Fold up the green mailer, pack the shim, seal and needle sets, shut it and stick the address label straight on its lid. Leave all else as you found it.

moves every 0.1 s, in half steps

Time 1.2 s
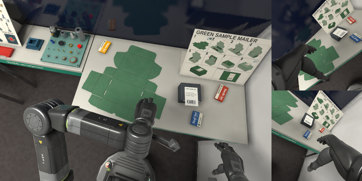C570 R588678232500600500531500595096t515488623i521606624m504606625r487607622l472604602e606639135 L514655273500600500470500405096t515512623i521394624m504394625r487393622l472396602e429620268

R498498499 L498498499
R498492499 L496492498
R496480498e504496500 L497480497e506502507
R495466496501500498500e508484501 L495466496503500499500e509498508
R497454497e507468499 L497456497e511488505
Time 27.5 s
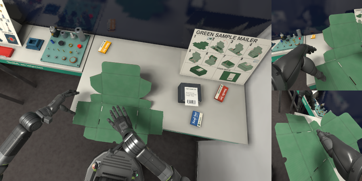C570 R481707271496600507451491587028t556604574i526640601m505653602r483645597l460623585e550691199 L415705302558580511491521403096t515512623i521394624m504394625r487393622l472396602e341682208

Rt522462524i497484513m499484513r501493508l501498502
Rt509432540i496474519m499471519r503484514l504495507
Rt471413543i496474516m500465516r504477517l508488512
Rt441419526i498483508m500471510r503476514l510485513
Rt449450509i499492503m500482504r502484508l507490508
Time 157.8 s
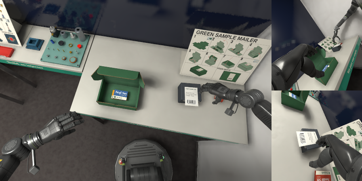C570 R602701310499600500433499574074t515502625i521591626m504591626r487592622l473590609e651633226 L435670266561572534441570459075t514499624i521409625m503408625r488408622l473406607e382617176

R595524537501476498500r500501500e491508525
R597524538500478500500e487506534
R597522538500478500500t500499500m500501500l500502499e482516547
R595522537501478498500
R588522534501480498500
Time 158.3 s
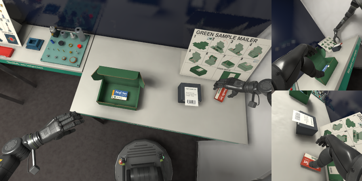C570 R628707319499600500419499559075t514502625i521592626m504592626r487593622l473592608e647637236 L435670266561572534441570459075t514499624i521409625m503408625r488408622l473406607e382617176

R558514523501488498500
hold
hold
hold
hold
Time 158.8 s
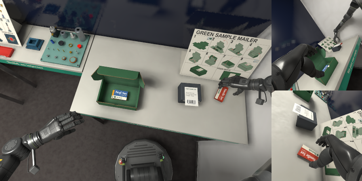C570 R638710323500600500415500553075t514501625i521592626m504592626r487593622l473591608e644640242 L435670266561572534441570459075t514499624i521409625m503408625r488408622l473406607e382617176

hold
R499498502
hold
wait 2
R497536497500498500500
R495570496
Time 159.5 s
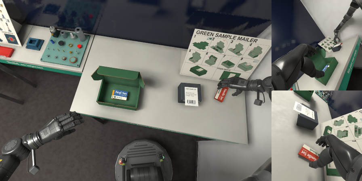C570 R637715322500600500415500552075t514501625i521592626m504592626r487593622l473591608e644641242 L435670266561572534441570459075t514499624i521409625m503408625r488408622l473406607e382617176

R495576496
R498558499
R500530500
R500510500
hold
R498498499t501502500i500498500m500498500r500498500l499497501
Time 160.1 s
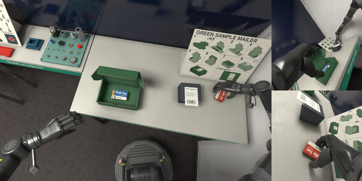C570 R637725322500600500415500552075t514501625i521592626m504592626r487593622l473591608e641647245 L435670266561572534441570459075t514499624i521409625m503408625r488408622l473406607e382617176

Rt501504500i500496500m500496500r500496500l499495501
Rm500496500r500496500l500496500
Rt500504500i500496500m500495500r500496500l500499499
Rt500504500i500496500m500495500r500496500l499502499
Rt500504500i500496500m500495500r500496500l499503498
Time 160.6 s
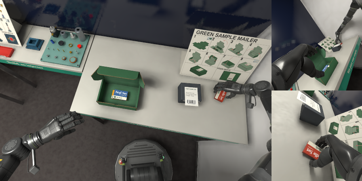C570 R637725322500600500415500552064t515507625i521586626m504586626r488587622l474582611e641647245 L435670266561572534441570459075t514499624i521409625m503408625r488408622l473406607e382617176

Rt500504500i500496500m500495500r500495500l499508498
Rt500504500i500495500m500495500r500495500
Rt500504500i500495500m499495500r500495500
Rt500504500i500495500m499494500r500495500
Rt500504500i500495500m500494500r500495500
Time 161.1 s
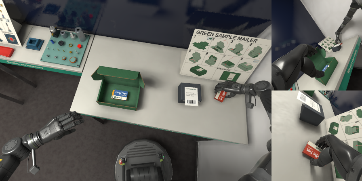C570 R637725322500600500415500552052t515512625i521580626m504579626r488580622l473590609e641647245 L435670266561572534441570459075t514499624i521409625m503408625r488408622l473406607e382617176

Rt500504500i500495500m500494500r500495500
Rt499500500i500499500m500498499r500494500
Rt500506500i500498500m500498499r500494500
Rt500513499i499496499m500498499r500498499
Rt501517498i499493499m500497499r500498499
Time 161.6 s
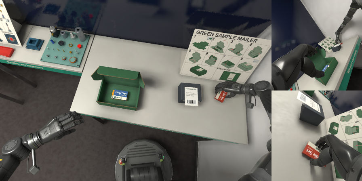C570 R637725322500600500415500552048t516512625i521576626m504576626r487574622l473590609e641647245 L435670266561572534441570459075t514499624i521409625m503408625r488408622l473406607e382617176

hold
Rt500516498i500492499m500494499r500498500
R499496502i500491499
R499486502t499515498
R500472500
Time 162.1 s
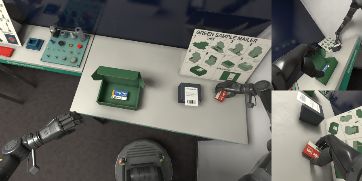C570 R637724322500600500415500552047t516514625i521576626m503575626r487575622l473590609e641647245 L435670267561572534441570459075t514499624i521409625m503408625r488408622l473406607e382617176

R500458500e512474492
R500450500
R500448500
R500446500
R497446501
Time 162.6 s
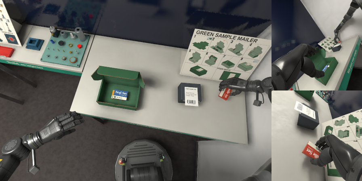C570 R637712322500600500415500552047t516514625i521576626m503575626r487575622l473590609e644640241 L435670266561572534441570459075t514499624i521409625m503408625r488408622l473406607e382617176

R500446500
R499446502
R500450500
R497468501
hold
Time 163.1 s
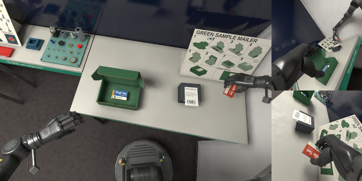C570 R637700322500600500415500552047t516514625i521576626m503575626r487575622l473590609e646636239 L435670266561572534441570459075t514499624i521409625m503408625r488408622l473406607e382617176

hold
R500500500
hold
Rt498515498m501495499
R476498505500502500500
R433498512500508500500
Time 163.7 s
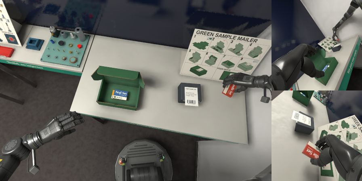C570 R634700323500600500415500553047t515514625i521576626m504576626r487575622l473590609e646636239 L435670266561572534441570459075t514499624i521409625m503408625r488408622l473406607e382617176

R401498516500512500500e502490501
R391498515500514500500
R392496512500514500500
R393496505500512500500
R392496497500512500500
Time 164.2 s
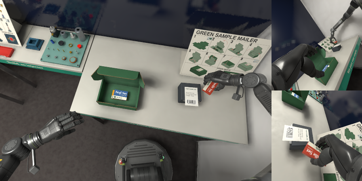C570 R605699326500600500422501563047t514514625i521576626m504576626r487575622l473590609e646635240 L435670266561572534441570459075t514499624i521409625m503408625r488408622l473406607e382617176

R393494486500514500500
R397490477500514500500e496488509
R397488470499514502500
R398488468501512503500
R397490466499512502500
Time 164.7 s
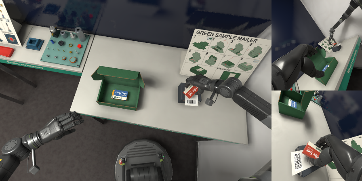C570 R577697319500600500430500572047t514514625i521576626m504576626r487575622l473590609e644633244 L435670266561572534441570459075t514499624i521409625m503408625r488408622l473406607e382617176

R399490467500514500500
R398490468500514500500t501515498m500495499r501497499
R400490469499514502500e466502548
R400490469499514502500
R424492475500510500500
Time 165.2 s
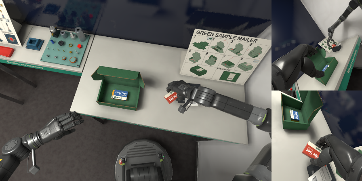C570 R550695310500600500439500579047t515514625i521576626m504575626r488575622l473590609e636634255 L435671266561572534441570459075t514499624i521409625m503408625r488408622l473406607e382617176

R464496488
R495498498
R504498500
hold
hold
hold
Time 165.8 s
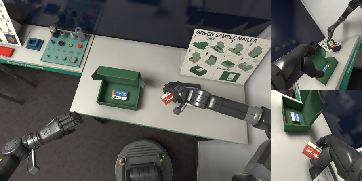C570 R547695309500600500440500580047t515514625i521576626m504575626r488575622l473590609e633635258 L435670266561572534441570459075t514499624i521409625m503408625r488408622l473406607e382617176

R502500501
hold
hold
R502498501500502500500
hold
hold
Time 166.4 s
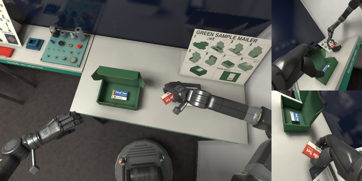C570 R547695309500600500441500581047t515514625i521576626m504575626r488575622l473590609e633635258 L435670266561572534441570459075t514499624i521409625m503408625r488408622l473406607e382617176

R502500501 B500505496
B500513489
B501522481
B501530475
B502539468
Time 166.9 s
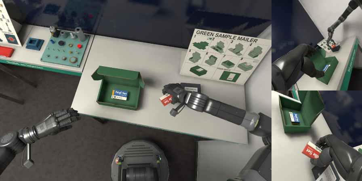C570 R545695307500600500446500584047t515514625i521576626m504575626r488575622l473590609e628635252 L429670271563572530438569463075t514499624i521409625m503408625r488408622l473406607e373617183

B502546462
B503551458
B504555454
B504559450
B504561448
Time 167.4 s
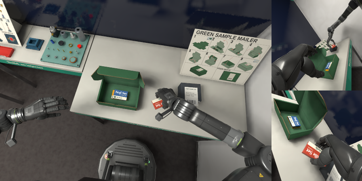C570 R535695301500600500459500591047t515514625i521576626m504575626r488575622l473590609e608635233 L415670283567572521433570473075t514499624i521409625m503408625r488408622l473406607e344617207

B504561448
B504560449
B504559451
B503555454
B503550458
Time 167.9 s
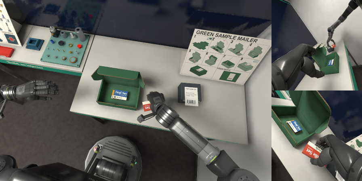C570 R522695297500600500477500597047t515514625i521576626m504575626r488575622l473590609e581635216 L401671302570571508430570486075t514499624i521409625m503408625r488408622l473406607e318617239

B503545462
B502537469
B501529476
B501521482
B500512490
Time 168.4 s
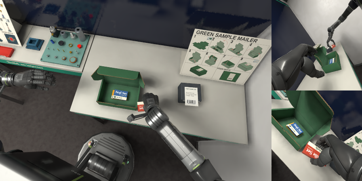C570 R514695296500600500488500599047t515514625i521576626m504575626r488575622l473590609e564635208 L395671314570572500429570494075t514499624i521409625m503408625r488408622l473406607e305617261

hold
Rt499516498i501492499r500499500
hold
hold
hold
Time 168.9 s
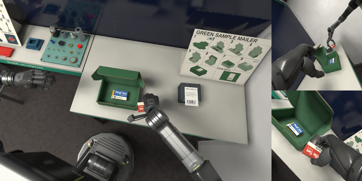C570 R514695295500600500489500599047t515514625i522575626m504576626r488576622l473590609e563635208 L395670314570572500428570494075t514499624i521409625m503408625r488408622l473406607e304617262

hold
hold
hold
hold
R460508507 L532498527
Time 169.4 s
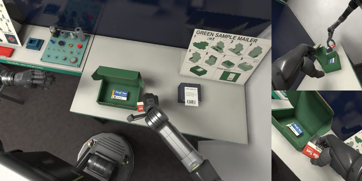C570 R514695296500600500489500599047t515514625i522575626m504576626r488576622l473590609e563635208 L395670315570572500428570494075t514499624i521409625m503408625r488408622l473406607e304617262

R416516513 L564498554
R395520520500500500500t501515498 L575500568
R398518523500502500500e462526586 L574500570500500500500
R404518530500510500500e450528594 L575498568
R412516542500516500500e440528596 L570496559
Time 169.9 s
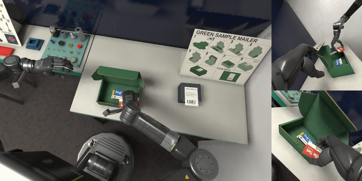C570 R487700303500600500493500600047t515514625i522576626m504576626r488576622l473590609e555642229 L415671332570572499428570494075t514499624i521409625m503408625r488408622l473406607e312633279

R419520554502522501500e428532595 L546496535502500501500
R433526564502528501500e423532586
R457544564500528500500 L501496498
R482560556500524500500
R500560535503514499500
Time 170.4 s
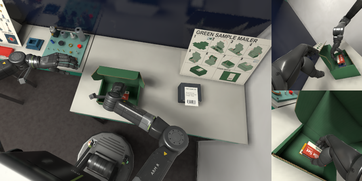C570 R474712319500600499516501599047t515514625i522576626m504576626r488576622l473590609e537651249 L419671336570572499428569495075t514499624i521409625m503408625r488408622l473406607e315637284

R505548518503506499500
R504526506
Rt501512498i499494499m500497499
Rt500504500i500498500m500499500r500499500
Rt500499500i500501500m500501500r500501500
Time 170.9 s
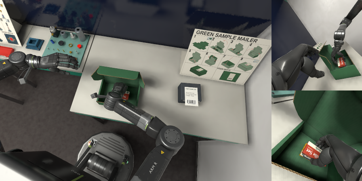C570 R474717321500600500517500599048t515513625i522576626m504576626r488576622l473590609e534656250 L419670336570572499428569495075t514499624i521409625m503408625r488408622l473406607e315637284

R503498497t500499500m500501500r500502500l500501499
Rt500499500i500502500m500502500r500503500l500502499
Rt500498500i500502500m500503500r500503500l500504499
Rt500495500i500507500m500507500r500507500l499507497
Rt500493500i500509500m500509500r500509500l499508497
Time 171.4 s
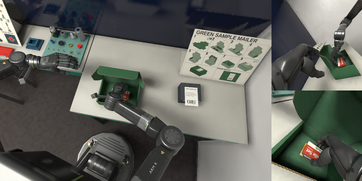C570 R475717321500600500517500599058t515509625i522582626m504582626r488582622l472594607e534656249 L419670336570572499428569495075t514499624i521409625m503408625r488408622l473406607e315637284

Rt500496500i499507500r500507500l500504498
Rt499500500l500501500
Rt500502500m500500499l500498501
Rl500497502
Rl500496502
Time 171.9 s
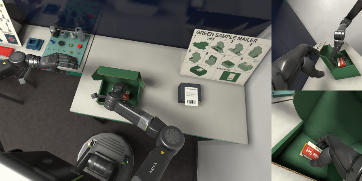C570 R475717321500600500517500599064t515507625i521587626m504586625r488587622l472595607e534656249 L419670336570572499428569495075t514499624i521409625m503408625r488408622l473406607e315637284

Rl500496502
Rl500496501
Rl500496501
hold
R502496496
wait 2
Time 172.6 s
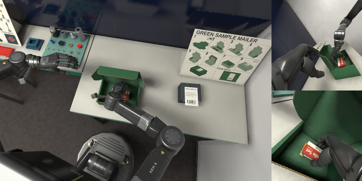C570 R475717320500600500517500599064t515507625i521587626m504586625r488587622l472589609e534656249 L419670336570572499428569495075t514499624i521409625m503408625r488408622l473406607e315637284

hold
R500458480500494500500e516474498
R502420460499486502500e536452487
R519420441499478502500e557448464
R543442427500472500500
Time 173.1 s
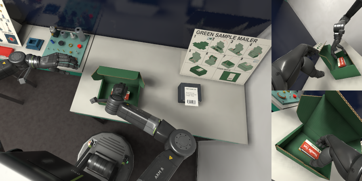C570 R477704311500600500505500600064t515507625i521587626m504586625r488587622l472589609e541648246 L419670336570572499428569495075t514499624i521409625m503408625r488408622l473406607e315637284

R568466425500472500500
R583480434500476500500
R597488448499484502500
R601492463499490502500e551470404
R605492474501492503500e541468407
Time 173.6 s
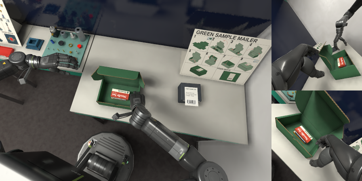C570 R498700298499600501489499599064t515507625i521587626m504586625r488587622l472589609e559640220 L419670335570572499428569495075t514499624i521409625m503408625r488408622l473406607e315637284

R602490481505490504500t500499499m500501500
R583484490509482508500
R556480496514474513500t500498500i500501499m500502500r500501500l500501500
R536478503517472516500
R526476505519470517500i500502499r500502500l500502500
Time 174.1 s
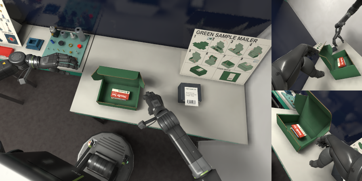C570 R517695296487599511470486594067t515505624i521587625m504588625r488588622l472590609e565635201 L419670335570572499428569495075t514499624i521409625m503408625r488408622l473406607e315637284

R519476506520470515500i500501500
R515478506518470514500t500499500i500501500m500501500
R512480507517470516500
R512480507517470516500t500499500i500501500m500502500r500501500l500502499
R512480507519470517500
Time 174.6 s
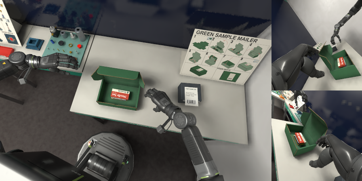C570 R521689299470593521449466579069t515505624i521589625m504589625r488589622l473589609e565639197 L419670335570572499428569495075t514499624i521409625m503408625r488408622l473406607e315637284

R510478507520468515500t500499500i500502500r500502500
R510478507520468515500t500499500
R511478509519470517500t500498500m500501500l499504499
R511478509519470517500
R511478509518470514500i500501500m500502500r500501500l499504498e485536539
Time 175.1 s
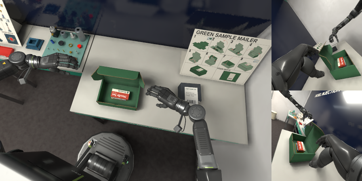C570 R523683302450583525437445554073t515503624i521590625m504591625r488591622l472592608e562648202 L419670335569572499428569495075t514499624i521409625m503408625r488408622l473406607e315637284

R511478514518470514500t500499500m500501500e478544551
R511476520517470516500t500499500i500501500m500501500r500501500l500502499e471544561
R507468538516474514500e463534584
R503462558512478512500e456514605
R496458579508486508500
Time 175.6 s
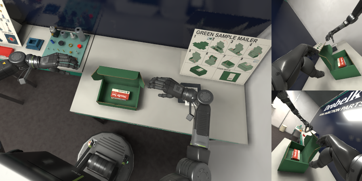C570 R525675312434571523435430530075t515502624i521591625m504592625r488592622l473590609e554657221 L419670335569572499428569495075t514499624i521409625m503408625r488408622l473406607e315637284

R491460586
R493474556
hold
hold
hold
